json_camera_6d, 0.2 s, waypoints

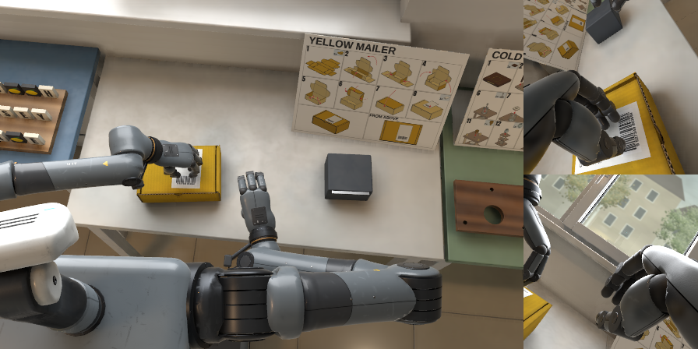R -38 29 1206, -14 -46 88, -9 -88 -47, 18, tips 17 29 123, 25 64 125, 6 64 124, -14 64 121. L -206 -4 1299, -1 38 93, -97 21 -10, 20, tips 17 -29 124, 25 -65 125, 6 -65 125, -14 -66 121. Base. Camera 1298, 1 -37 -93
{"right": {"position": [-0.038, 0.029, 1.206], "rotation": [-0.986, 0.148, -0.083, -0.091, -0.876, -0.474], "gripper": 0.018, "thumb": [0.017, 0.029, 0.123], "index": [0.025, 0.064, 0.125], "middle": [0.006, 0.064, 0.124], "ring": [-0.014, 0.064, 0.121]}, "left": {"position": [-0.206, -0.004, 1.299], "rotation": [0.232, 0.902, -0.364, -0.973, 0.211, -0.099], "gripper": 0.020, "thumb": [0.017, -0.029, 0.124], "index": [0.025, -0.065, 0.125], "middle": [0.006, -0.065, 0.125], "ring": [-0.014, -0.066, 0.121]}, "base": [0.000, 0.000, 0.000]}

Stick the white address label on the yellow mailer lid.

{"right": {"position": [-0.038, 0.030, 1.205], "rotation": [-0.986, 0.147, -0.081, -0.091, -0.875, -0.475], "gripper": 0.018, "thumb": [0.017, 0.029, 0.124], "index": [0.025, 0.064, 0.125], "middle": [0.006, 0.064, 0.124], "ring": [-0.014, 0.065, 0.121]}, "left": {"position": [-0.206, 0.008, 1.298], "rotation": [0.232, 0.902, -0.363, -0.973, 0.211, -0.098], "gripper": 0.020, "thumb": [0.017, -0.029, 0.124], "index": [0.025, -0.065, 0.124], "middle": [0.006, -0.066, 0.125], "ring": [-0.014, -0.066, 0.121]}, "base": [0.000, 0.000, 0.000]}
